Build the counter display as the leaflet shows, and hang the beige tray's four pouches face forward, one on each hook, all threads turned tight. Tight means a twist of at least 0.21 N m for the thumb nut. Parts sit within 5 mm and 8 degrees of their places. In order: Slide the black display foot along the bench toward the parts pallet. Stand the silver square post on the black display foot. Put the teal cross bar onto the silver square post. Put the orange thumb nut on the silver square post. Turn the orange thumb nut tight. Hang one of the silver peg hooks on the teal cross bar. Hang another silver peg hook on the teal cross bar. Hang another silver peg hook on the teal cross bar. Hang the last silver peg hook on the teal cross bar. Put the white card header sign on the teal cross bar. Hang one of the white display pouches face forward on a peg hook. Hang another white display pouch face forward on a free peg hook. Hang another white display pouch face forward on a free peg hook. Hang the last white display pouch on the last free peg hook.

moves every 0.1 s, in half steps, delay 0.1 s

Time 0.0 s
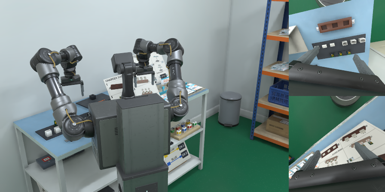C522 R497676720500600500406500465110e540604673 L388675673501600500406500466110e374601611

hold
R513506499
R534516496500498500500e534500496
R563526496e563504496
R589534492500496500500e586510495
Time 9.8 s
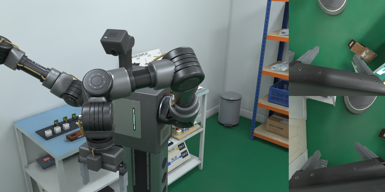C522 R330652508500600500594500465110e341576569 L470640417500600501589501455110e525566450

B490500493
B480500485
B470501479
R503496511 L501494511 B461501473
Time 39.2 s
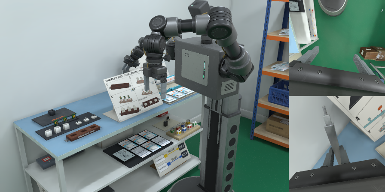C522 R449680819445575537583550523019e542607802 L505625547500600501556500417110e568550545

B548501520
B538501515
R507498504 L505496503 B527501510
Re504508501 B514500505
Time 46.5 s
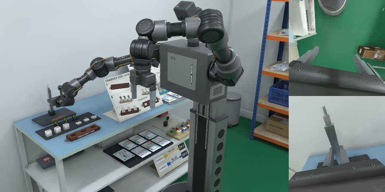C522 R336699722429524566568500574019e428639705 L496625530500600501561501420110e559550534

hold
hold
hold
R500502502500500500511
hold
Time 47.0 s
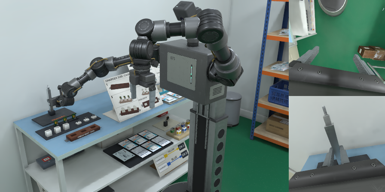C522 R336699722429524566568500574019e428638705 L496625530500600501561501420110e559550534

hold
hold
hold
R511498488
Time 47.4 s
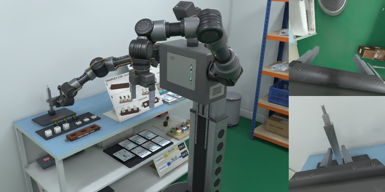C522 R335700723429524566568500574030e428639705 L496625530500600501561500420110e559550534

R530494473500500498500
R555494464500498492500
R578498469501496480500
R592504495505490464500
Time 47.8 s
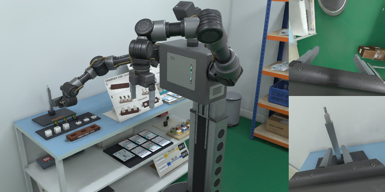C522 R346699717429529565566496575030e428636711 L496625530500600501561500420110e559550534

R598512529507486450500
R594520561507480440500
R588524574506476436495
R585522580504470435500
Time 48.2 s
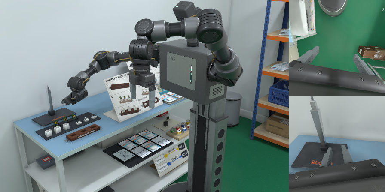C522 R364703726436551558549469582027e433630731 L496625530500600501561500420110e559550534

R581520577502466435494
R580516576502462436500
R579514572499458438497
R581514570497454441500
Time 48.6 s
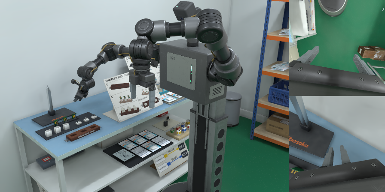C522 R379706742450574545510453588018e445622753 L496625530500600501561501420110e559550534

R582512568492452442500
R583510569489450446500
R586508568486448449497
R592508567485446453500e576480559
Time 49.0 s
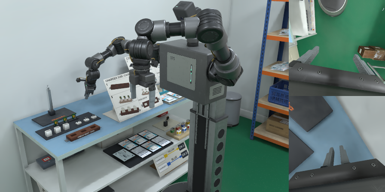C522 R396708756470591527463463585015e460616769 L496625530500600501561500420110e559550534

R595506564482446456500e571486547
R598506560481448460500e564486539
R599506556478450463500e556486533
R588506545480458472500
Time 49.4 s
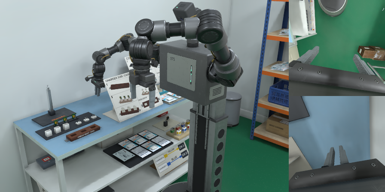C522 R415710768491599508427488568015e473613777 L496625530500600501561500420110e559550534

R566504531484470481500
R543502519491480487500
R519500507
hold
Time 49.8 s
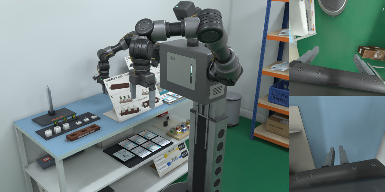C522 R424710773500600500417500556015e478612779 L496625530500600501561500420110e559550534

R500500500
hold
B499500500
B493500497
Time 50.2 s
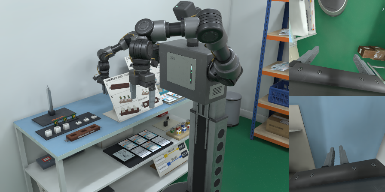C522 R424710773500600500417500556015e478612779 L496625530500600501561500420110e559550534

B483500493
B470500489
B459501484
B450501480
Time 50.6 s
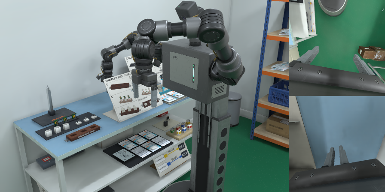C522 R436711783500600500419500558015e490612789 L501626538500600501559501419110e565550541

R507498506 B442501478
L501498502 B436501478
B433502475
B432502474
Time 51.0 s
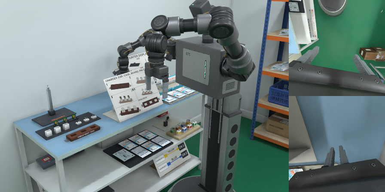C522 R467710808500600500423500564015e520611809 L514625559500600501553500415110e578550557

B433502476
B437501479
B444501480
B451501482
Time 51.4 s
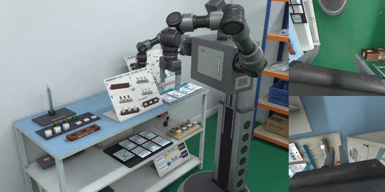C522 R499710831500600500427500569015e552611828 L531624579500600500547500412110e593550572

R495500495 L496504493 B461501485
B472501491
B484500496
hold
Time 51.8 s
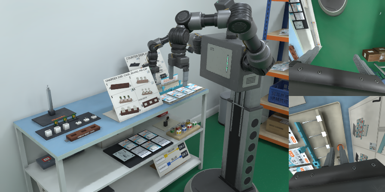C522 R515710841499600500430500571015e568612836 L539624588500600500544500410110e601550579

hold
hold
hold
hold
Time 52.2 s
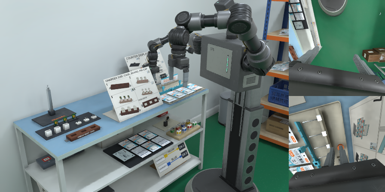C522 R514711840500600500429500571015e568612836 L538625587500600501544501410110e601550579

R525498498
R549496494
R577496489500502500500
R598498488e590486511
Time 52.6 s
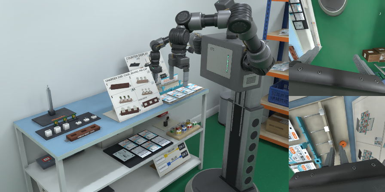C522 R523710839500600500430500571015e576609838 L538625587500600501544500410110e601550579

R610502489
R612504492
R609508493e596484498
R601510493e590490494
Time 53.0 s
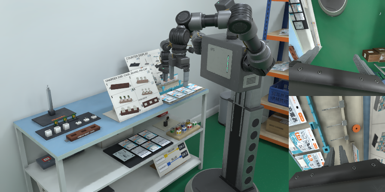C522 R545711838500600500430500572015e595606839 L538625588500600501544500410110e601550580

R582508494
R561506497
R532504498
R511502499
